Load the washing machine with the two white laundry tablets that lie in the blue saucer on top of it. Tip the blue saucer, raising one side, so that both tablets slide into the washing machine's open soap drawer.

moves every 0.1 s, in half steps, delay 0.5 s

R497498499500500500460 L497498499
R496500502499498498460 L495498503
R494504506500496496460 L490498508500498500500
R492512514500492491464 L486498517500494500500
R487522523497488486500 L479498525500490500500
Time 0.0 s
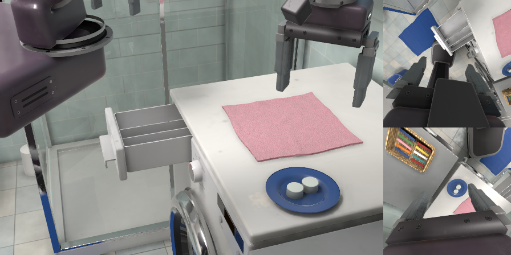C531 R540576395500600500413500549094e493469403 L455581511501600500587500451094e414474486

R482538530496484480500 L474500532500488500500
R480550538495478475500 L470500537500488500500
R479560541496476472500 L468498538502486499500
R477564542496474472500 L467498536502486499500
R476566540495474471500 L465498535500486500500
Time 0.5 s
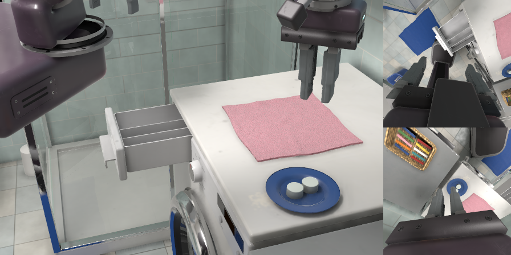C531 R539579397506600499411506544018e492468405 L453581515500600500589500454094e413474488

R476568540495474471500 L465498535500486500500
R475568541497476470500e530566522 L464500534500486500500e490498510
R474570539497476470500 L462500535500486500500
R473572538497476470500 L461498533500486500500
R475574537497474470500 L461498533501486502500
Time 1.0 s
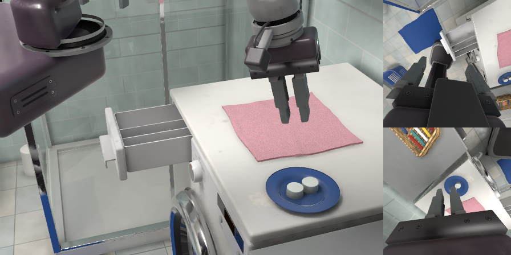C531 R535595407529596498407528524018e495475409 L445581525501600500594499466094e409474493

R476574536497474470500 L460498531501486502500
R475576534497476470500 L459500529500486500500
R477568529498480471500 L462498526502486499500
R479558525500482475500 L463498525501488502500
R485542518498486480500 L469498519501492502500
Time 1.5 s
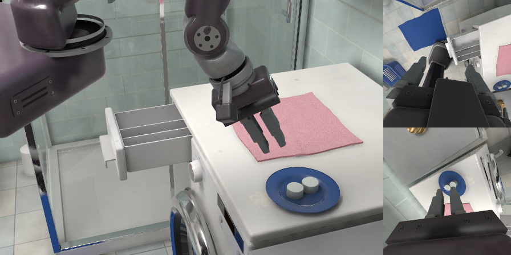C531 R529615418552585504415552503018e505497416 L436581534501600500598499478094e404474497

R490528510499492487500 L477500512500494500500
R494514506501496493500 L487500505500496500500
hold
L497498499
hold
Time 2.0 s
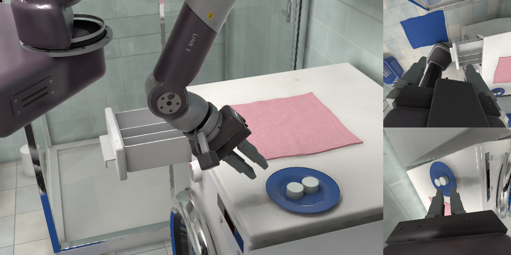C531 R525631425569571513430570488018e507525422 L427581541500600500599500489094e399474501

hold
hold
hold
L495498498
hold
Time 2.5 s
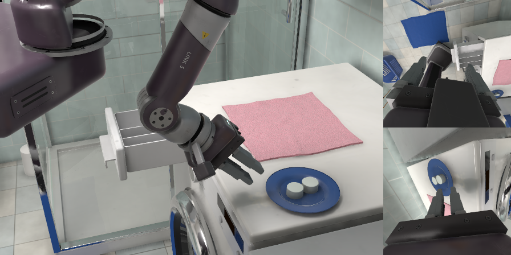C531 R524633426571569514432572487018e507529422 L426581542500600500600500490094e399474502

L496498497
hold
hold
hold
R502500499 L497498499
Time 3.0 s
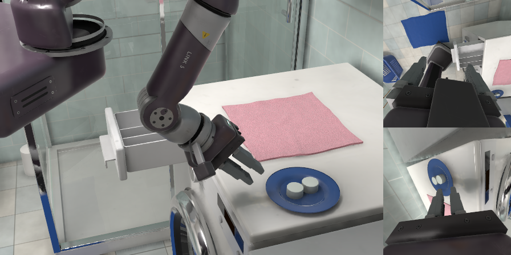C531 R524633426571569514432572487018e507529422 L425581542500600500600500490094e398474502

R504504500
R507506501
R505508502
R504508500
R504506500
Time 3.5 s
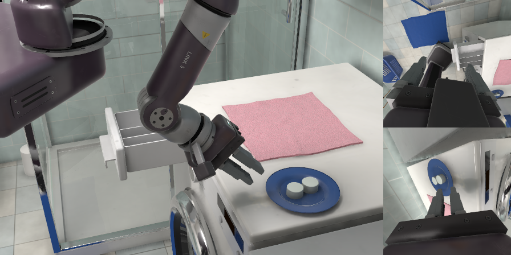C531 R525633426571569514432572487018e507529422 L425581541500600500600500490094e399474501

R504506500500498500500
R505508502
R505508502
R505506502
R504506500
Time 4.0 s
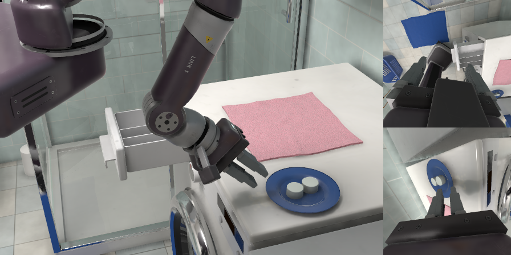C531 R527636426571569514432572487018e508531422 L425581541500600500600500490094e398474501

R504508500
R504508500
R503506501
R502506499
R502508499
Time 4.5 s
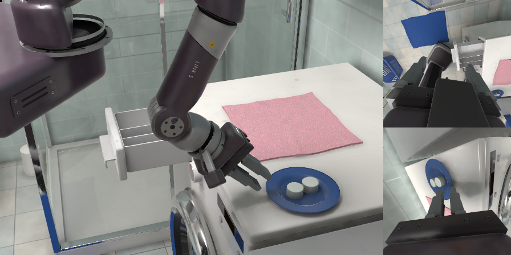C531 R529638427571569515432572486018e508533422 L425581541500600500600500490094e398474501

R502508499
R501506502
R500506500
R500508500
R502508499
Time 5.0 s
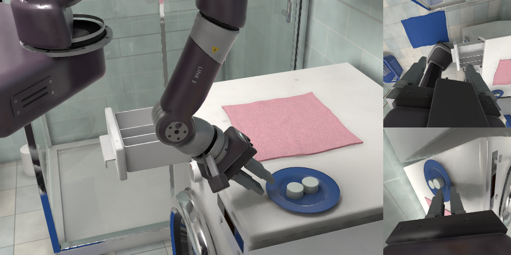C531 R530641427571569515432572486018e509535422 L425581541500600500600500490094e398474501

R500506500
R497506499
R497506499
R499506498
R499506498
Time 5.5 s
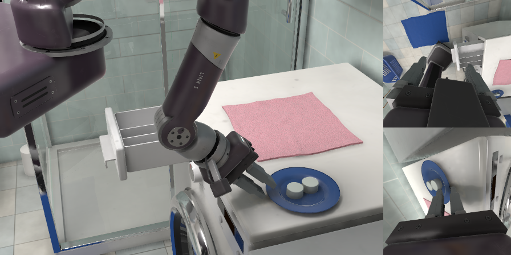C531 R531643427571569515432572486018e509537422 L425581541500600500600500490094e398474501

R497506499
R497498499
hold
hold
hold
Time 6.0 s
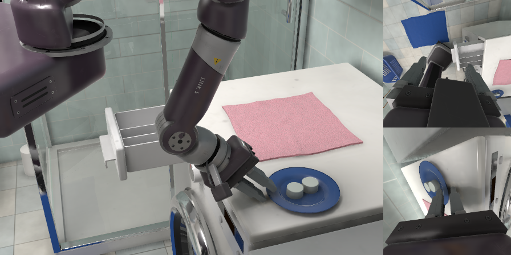C531 R531645427571569515432572486017e509539422 L425581541500600500600500490094e398474501

hold
hold
R505498502
R513500502
R518500504
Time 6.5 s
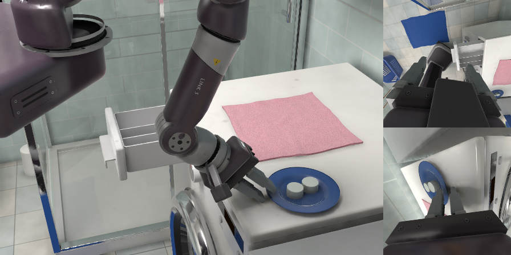C531 R531645427571569515432572486018e509539422 L425581541500600500600500490094e399474501

R517498502
R513500502
hold
hold
hold
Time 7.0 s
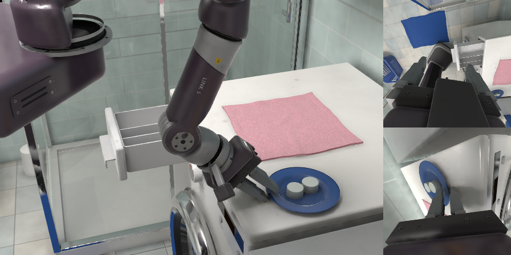C531 R533645428570569515432572486018e509539422 L425581541500600500600500490094e399474502

R499500498500500500482
hold
hold
R499498498
hold
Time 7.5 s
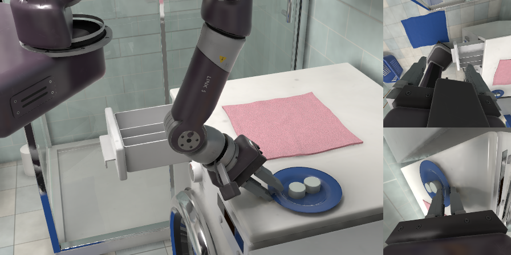C531 R534645428570570515432572486018e509538422 L425581541500600500600500490094e399474501

hold
R497498499500500496500
R497496499501500486500
R499494498504500477500
R499490498507500471500
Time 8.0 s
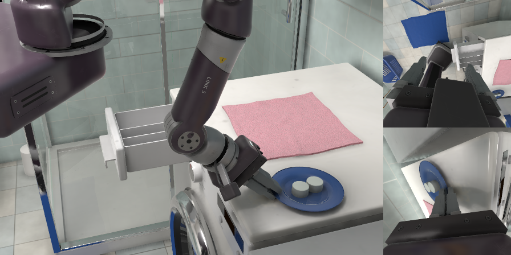C531 R535645428571569515432572486007e509538422 L425581541500600500600500490094e398474501

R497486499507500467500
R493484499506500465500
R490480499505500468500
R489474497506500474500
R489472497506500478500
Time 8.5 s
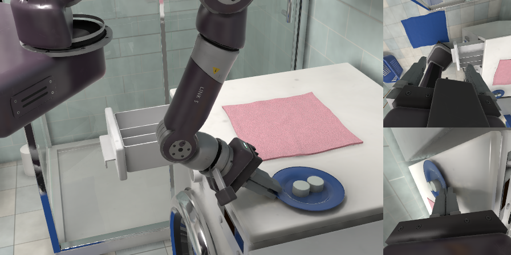C531 R535644428580557517444582488005e507545422 L425581541500600500600500490094e398474501

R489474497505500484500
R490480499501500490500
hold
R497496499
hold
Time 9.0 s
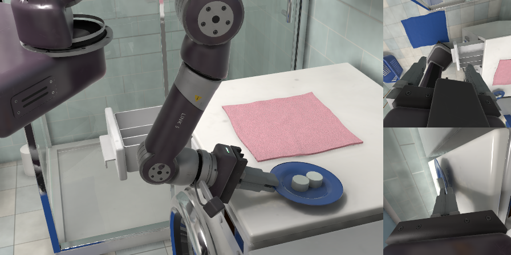C531 R534639428592534519467594493005e502555421 L425581541500600500600500490094e398474501

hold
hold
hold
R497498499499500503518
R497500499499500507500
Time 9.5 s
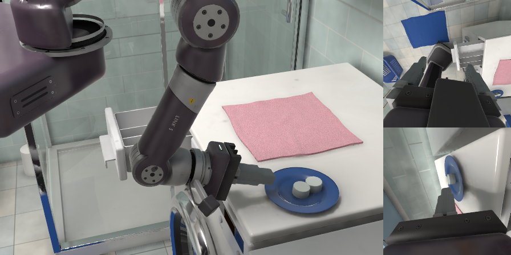C531 R532637428593530519471595493000e501555421 L425581541500600500600500490094e399474501

R495502498498500513500
R492502498496500518500
R489504497494500526500
R489506497494500531500
R489508497495500532500
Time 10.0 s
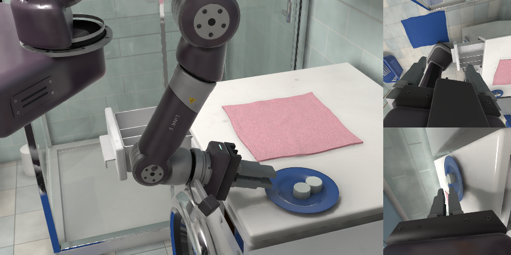C531 R532637428593533519468595493018e502554421 L425581541500600500600500490094e398474501

R489508497495500532500
R490504499493500529500
R490504499495500523500
R493502499498500517500
R495500498499500510500
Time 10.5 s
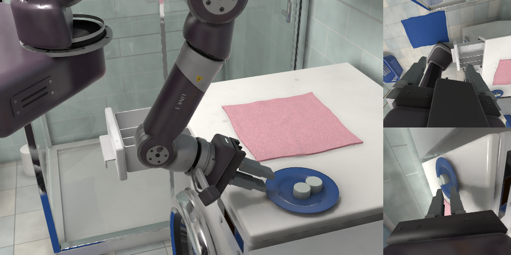C531 R530639427583554517448584489018e505543421 L425581541500600500600500490094e399474501

R496498497498500505500
hold
hold
hold
R500500500
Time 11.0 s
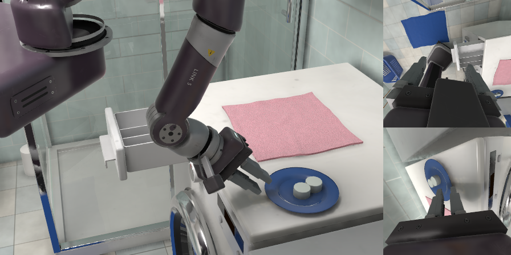C531 R528640427571569515433573486018e508535422 L425581541500600500600500490094e399474501

R503504501
R504506500
R504506500
R504506500
R503506501
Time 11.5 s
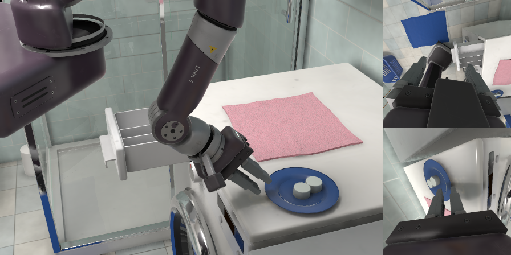C531 R528640427570569514432572486018e508534422 L425581541500600500600500490094e398474501

R503506501
R503506501
R500506500
R499506498
R499506498
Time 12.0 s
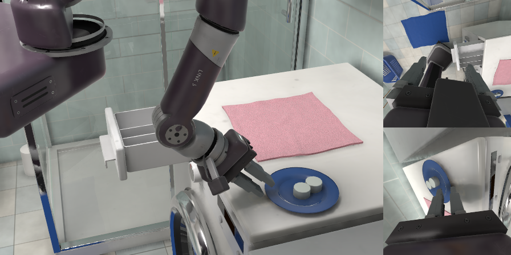C531 R530642427570569514432572486018e508536422 L425581541500600500600500490094e398474501

R499504498
R497504499
R497506499
R497506499
R497498499
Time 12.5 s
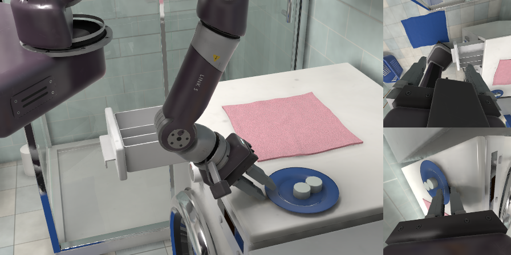C531 R531644427571569514432572486018e509538422 L425581541500600500600500490094e398474501

hold
hold
hold
hold
hold
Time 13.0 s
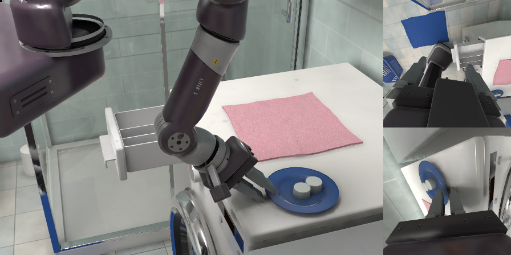C531 R531645427571569514432572486018e509539422 L425581541500600500600500490094e399474501

R507498501
R515498503
R520500503
R514500501
R513500502
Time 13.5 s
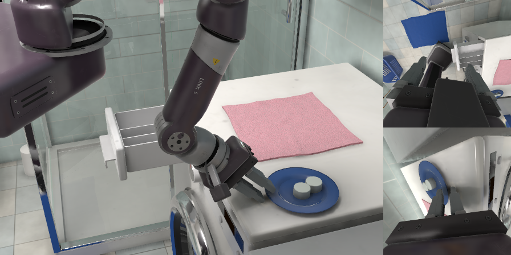C531 R531645427571569514432572486018e509539422 L425581541500600500600500490094e398474501

hold
hold
R502498499502502499482
hold
hold
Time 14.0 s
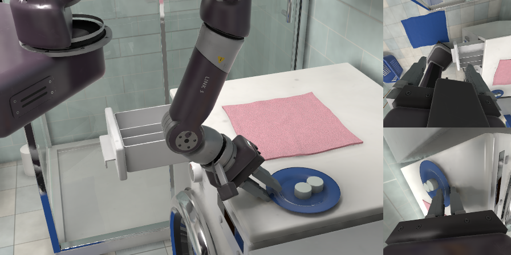C531 R534645428570570514432572486018e509538422 L425581541500600500600500490094e399474502

R497500499
hold
hold
R497500499500500500500
R497498499501500493500
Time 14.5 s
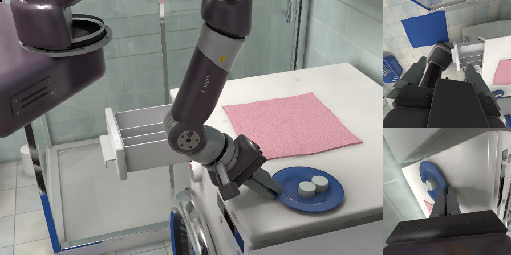C531 R535645428571569514432572487007e509538423 L425581541500600500600500490094e399474501

R497494499502500483500
R497492499504500475500
R497488499508500468500
R496484497508500464500
R494482497506500465500
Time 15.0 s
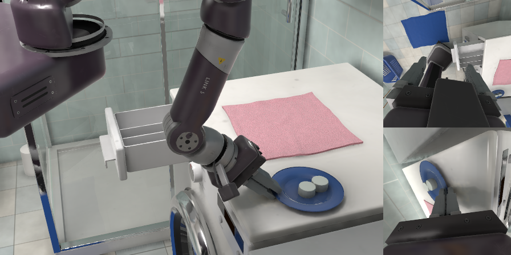C531 R535645428573567515434574488007e509540423 L425581541500600500600500490094e398474501

R489478497504500470500
R490472499505500477500
R488470500504500482500
R487474498504500486500
R492484498
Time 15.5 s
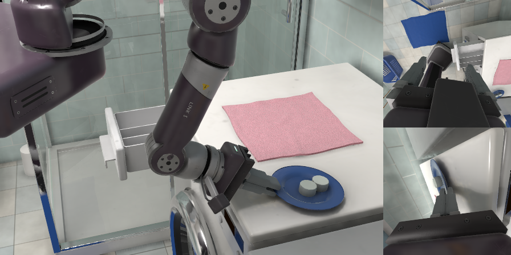C531 R534642428588544517457590492004e504552422 L425581541500600500600500490094e398474501

hold
R499498498499500498500
hold
R498496501
R497496506501496497500
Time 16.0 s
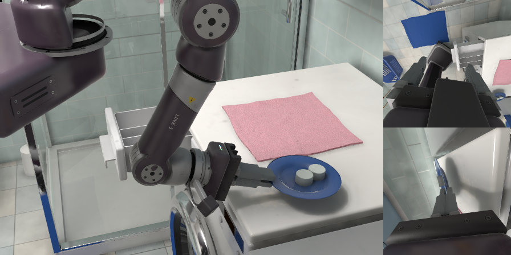C531 R532637428593531519470595495004e501555421 L425581541500600500600500490094e398474501

R496496514499492498500
R494496526499486498500
R489496542499480498500
R484498559501472497500
R478498569502466499500
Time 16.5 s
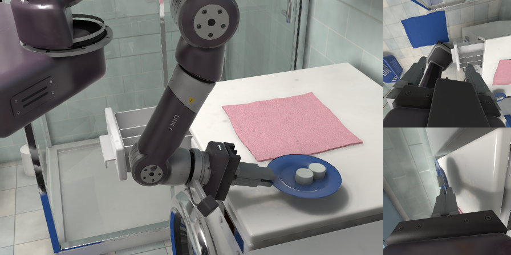C531 R532637428593530519471595494004e501555422 L425581541500600500600500490094e398474501

R474498573500462500500
R471498575500460500500
R466498576501460497500
R462498573501460497500
R459496570500460500500
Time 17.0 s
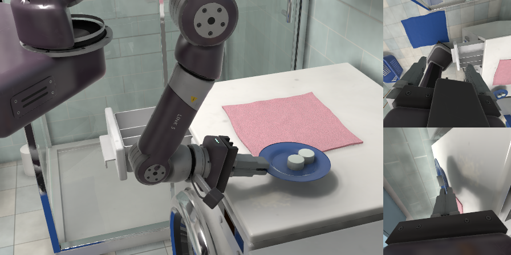C531 R529637440588530538473595488004e501555424 L425581541500600500600500490094e398474501

R457496567500460500500
R452496563502460499500
R450496559502460499500
R447496557502460499500
R445496553500460500500
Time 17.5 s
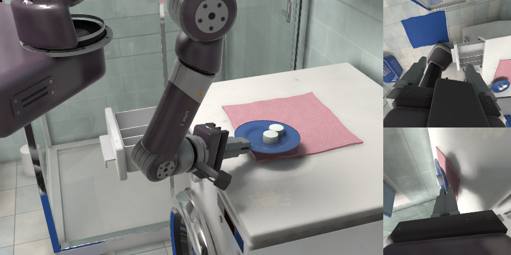C531 R521637460569530565479595478004e500554428 L425581541500600500600500490094e398474501

R444494547496462500500
R443490542493462499500
R443488538489464501500
R446488534485464501500
R447490532484464500500
